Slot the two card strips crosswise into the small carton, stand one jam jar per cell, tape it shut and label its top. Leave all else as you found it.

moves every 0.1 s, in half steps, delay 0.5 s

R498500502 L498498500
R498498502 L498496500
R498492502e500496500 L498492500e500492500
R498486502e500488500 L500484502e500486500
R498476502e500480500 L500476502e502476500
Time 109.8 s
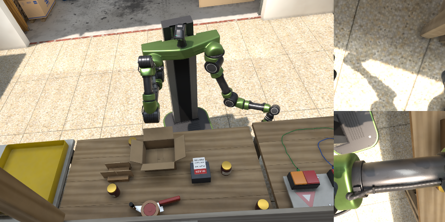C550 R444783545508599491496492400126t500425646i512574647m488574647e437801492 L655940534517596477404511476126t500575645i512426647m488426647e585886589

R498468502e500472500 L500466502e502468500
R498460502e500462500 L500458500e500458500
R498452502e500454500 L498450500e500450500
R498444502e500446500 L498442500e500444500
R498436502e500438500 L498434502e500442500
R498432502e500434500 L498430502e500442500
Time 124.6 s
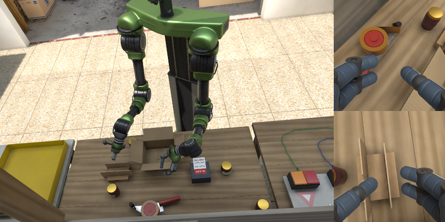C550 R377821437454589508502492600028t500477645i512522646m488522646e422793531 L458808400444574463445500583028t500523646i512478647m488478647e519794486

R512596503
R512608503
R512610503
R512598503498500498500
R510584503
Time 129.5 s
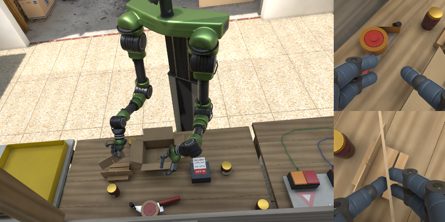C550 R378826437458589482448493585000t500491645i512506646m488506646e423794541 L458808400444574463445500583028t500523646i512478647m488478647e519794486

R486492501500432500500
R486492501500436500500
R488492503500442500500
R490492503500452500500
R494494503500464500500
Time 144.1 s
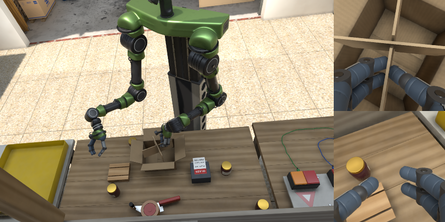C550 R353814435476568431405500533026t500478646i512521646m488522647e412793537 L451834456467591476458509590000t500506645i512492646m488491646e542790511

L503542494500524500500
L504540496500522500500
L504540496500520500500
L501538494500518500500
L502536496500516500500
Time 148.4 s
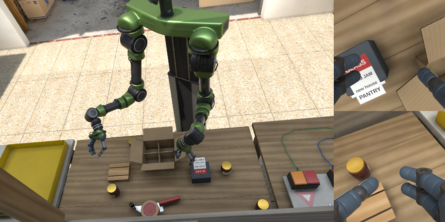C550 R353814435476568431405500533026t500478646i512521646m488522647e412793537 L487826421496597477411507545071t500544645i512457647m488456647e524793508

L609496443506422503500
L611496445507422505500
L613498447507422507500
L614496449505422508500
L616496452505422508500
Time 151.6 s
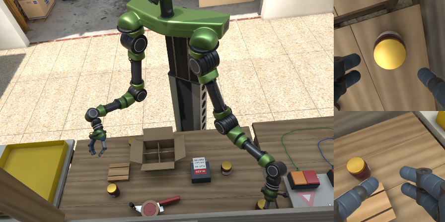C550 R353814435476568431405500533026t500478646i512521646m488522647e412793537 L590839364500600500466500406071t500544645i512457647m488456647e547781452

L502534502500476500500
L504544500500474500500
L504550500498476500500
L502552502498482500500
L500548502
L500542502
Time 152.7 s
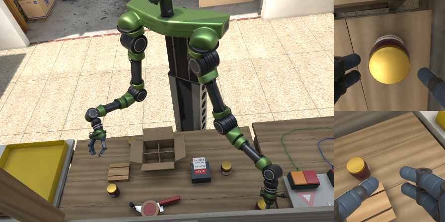C550 R353814435476568431405500533026t500478646i512521646m488522647e412793537 L591851364500600500484500401071t500544645i512457647m488456647e546781452

Lt500495500i500505500
Lt500495500i500505500m500505500
Lt500495500i500505500m500505500
Lt500495500i500505500m500505500
Lt500499500i500505500m500505500
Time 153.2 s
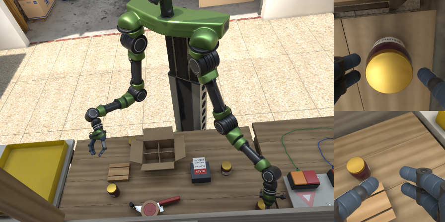C550 R353814435476568431405500533026t500478646i512521646m488522647e412793537 L591854364500600500484500401070t500544645i512457647m488457647e547781452

Lt500501500i500505500m500505500
Lt500501500i500505500m500505500
Li500505500m500500499
Lt500493499i500503499m500504499
L500498500t500482496i500510497m500512497
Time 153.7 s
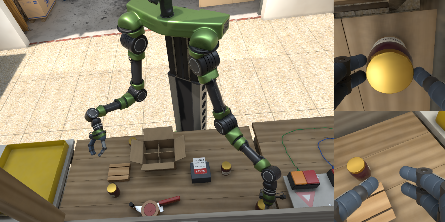C550 R353814435476568431405500533026t500478646i512521646m488522647e412793537 L591855364500600500484500401056t500537646i512465647m488464647e546781452

Lt500473492i500518495m500520495
Lt500473492i500521495m500522495
Lt500473492i500522494m500523494
hold
hold
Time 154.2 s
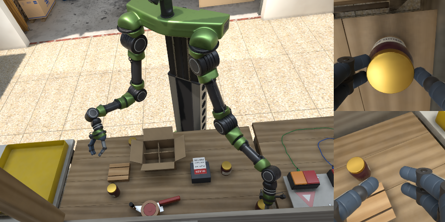C550 R353814435476568431405500533026t500478646i512521646m488522647e412793537 L591855364500600500484500401053t500538646i512469647m488467646e546781452

hold
L500474504
L500448504
L500412502
L496384504
L481372514500506500500
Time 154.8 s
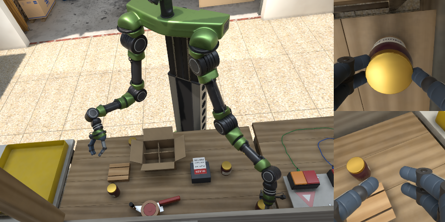C550 R353814435476568431405500533026t500478646i512521646m488522647e412793537 L591855363500600500484500401049t500534644i512470646m488468646e547781452

L461372528500514500500
L432390545500524500500
L409410557500532500500
L394426569502536500500
L388434571502538502500
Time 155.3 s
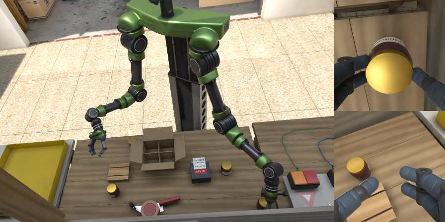C550 R353814435476568431405500533026t500478646i512521646m488522647e412793537 L591842364500600500484500401049t500534644i512470646m488468646e546782453

L387438573502540502500
L385442576500542502500
L383448576500542502500
L381454578500542500500
L379462578502542502500
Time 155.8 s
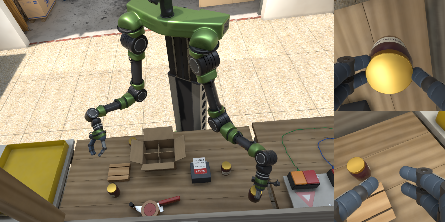C550 R353814435476568431405500533026t500478646i512521646m488522647e412793537 L576823373501600499467500406049t500534644i512470646m488468646e539787461

L377470578502544502500
L375478579502544502500
L375486579500544502500
L375492579500544502500
L375496581500544502500
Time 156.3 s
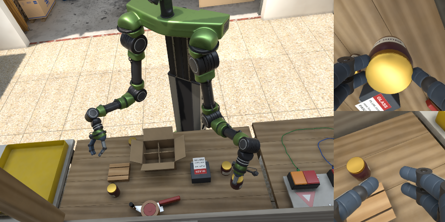C550 R353814435476568431405500533026t500478646i512521646m488522647e412793537 L553813387501600499442500418049t500534644i512470646m488468646e530792472

L375496581500546502500
L375498581500546502500
L375498579500544502500
L377498578500544502500
L377498578502544502500
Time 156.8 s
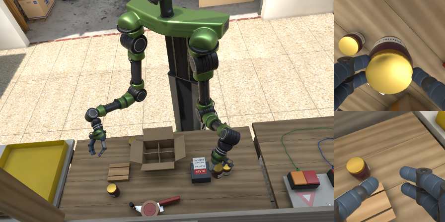C550 R353814435476568431405500533026t500478646i512521646m488522647e412793537 L528809402501600500421500439049t500534644i512470646m488468646e522794485

L375498581502544502500
L375500581500544502500
L375502581500544502500
L377504580500544502500
L377508578500544502500
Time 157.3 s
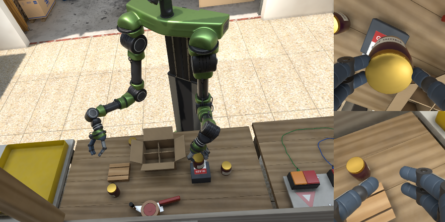C550 R353814435476568431405500533026t500478646i512521646m488522647e412793537 L504809417501600499406501465049t500534644i512470646m488468646e520794499

L377512578502544502500
L377518578502544502500
L377522578502544502500
L377528578502544502500
L377530578500544502500
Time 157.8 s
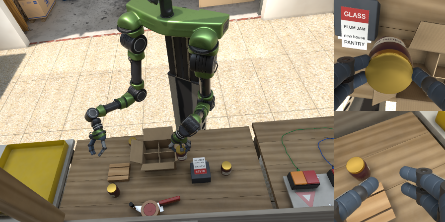C550 R353814435476568431405500533026t500478646i512521646m488522647e412793537 L479810432501600499400501495049t500534644i512470646m488468646e525793505

L379534578500542502500
L381534576500542504500
L387534573502540504500
L404528564502534502500
L424522550502526502500
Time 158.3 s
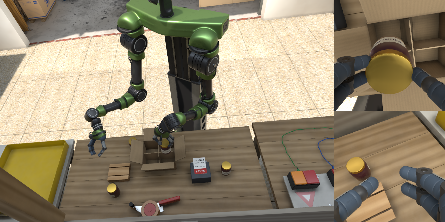C550 R353814435476568431405500533026t500478646i512521646m488522647e412793537 L455814447501600500403501524049t500534644i512470646m488468646e527794499

L453512533500516502500
L475506516500510502500
L491500507500504502500
hold
hold
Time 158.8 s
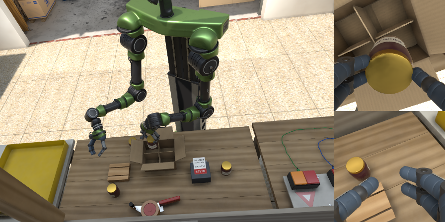C550 R353814435476568431405500533026t500478646i512521646m488522647e412793537 L433821461501600500413501549049t500534644i512470646m488468646e520794492

hold
hold
hold
L504496500
hold
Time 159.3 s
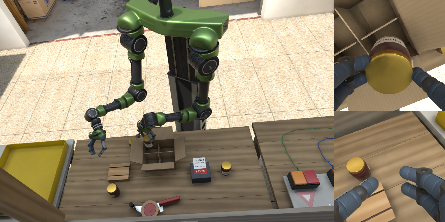C550 R353814435476568431405500533026t500478646i512521646m488522647e412793537 L428822463500600500416500554049t500534644i512470646m488468646e517794490

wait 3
L502518500500498500500
L502540500
L504566500
L504578500502498500500
L502586500
L502588500
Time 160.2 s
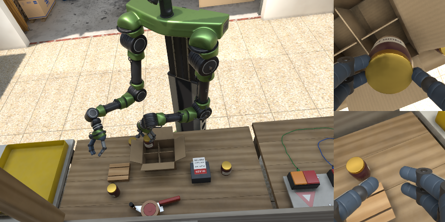C550 R353814435476568431405500533026t500478646i512521646m488522647e412793537 L428822463500600500416500554049t500534644i512470646m488468646e517794490

L502584502
L502578502
L502562502
L502546502
L502534500
